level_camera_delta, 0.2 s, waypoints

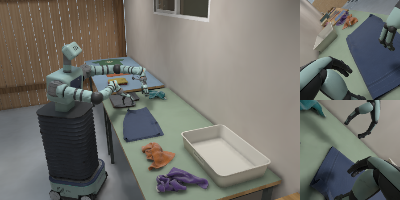R -208 836 1933, 4 100 0, 100 -4 -2, 55, tips 13 6 105, 18 73 105, 4 74 105. L -70 785 2015, -6 100 6, -45 -8 89, 57, tips 13 -5 105, 18 -74 105, 4 -74 105. Base. Camera 939, -1 38 92, 100 3 0

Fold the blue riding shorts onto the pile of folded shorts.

R500514507500500499501t500500500i500500500m500501500 L500523503497514498499t500500499i500500500m500500500 B500500500
